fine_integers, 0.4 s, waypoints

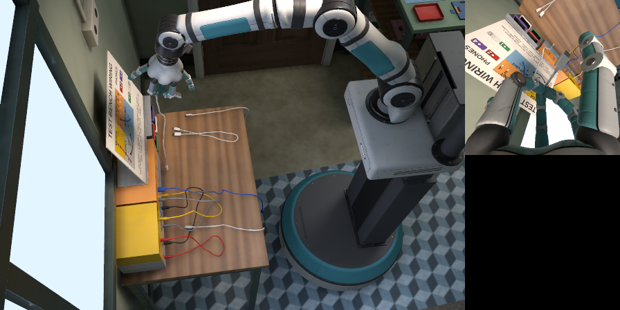R 756 -95 1259, 24 -3 -97, 12 99 0, 0, tips 0 -6 135, 89 -29 145, 4 6 136, -7 5 135, -95 -31 143. Base. Camera 629 781 2360, -5 -49 -87, -99 11 0
75563,-9471,125863,1793,28946,-239,0,0,-599,13480,8948,-2933,14513,431,566,13581,-656,468,13542,-9541,-3108,14270,0,0,0

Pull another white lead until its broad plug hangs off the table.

75529,-9464,123547,1805,29246,-187,240,0,975,11992,8999,-2887,14521,-559,-770,12243,545,-694,12231,-9510,-3094,14289,10,0,-8
